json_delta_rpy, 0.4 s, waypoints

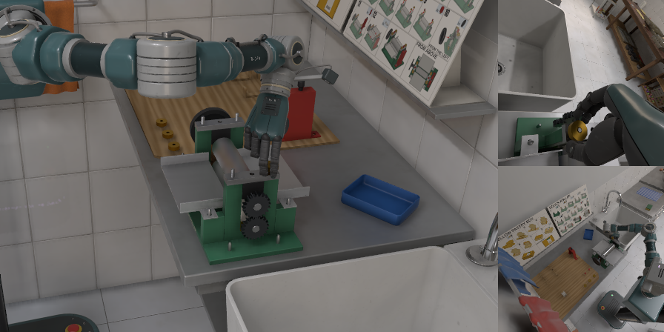R 494 -379 1028, 0 0 -100, -56 -83 0, 33, tips 15 23 125, 24 71 126, 7 71 125, -10 40 66, -21 39 60. Base. Camera -12 -1479 1739, 33 79 -51, 93 -35 6

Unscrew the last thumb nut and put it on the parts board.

{"arm": {"position": {"x": -1.7, "y": 1.0, "z": 1.1}, "rotation": {"roll": 0.1, "pitch": 0.0, "yaw": -1.8}, "grip": 0.33, "thumb": {"thumb_x": 0.0, "thumb_y": 2.5, "thumb_z": 0.0}, "index": {"index_x": 0.0, "index_y": -3.0, "index_z": 0.0}, "middle": {"middle_x": 0.0, "middle_y": -2.0, "middle_z": 0.0}, "ring": {"ring_x": 0.0, "ring_y": 0.1, "ring_z": 0.0}, "little": {"little_x": -0.1, "little_y": 0.4, "little_z": -0.4}}, "base": {"forward": -0.1, "left": 0.0, "turn_left": 0.0}}
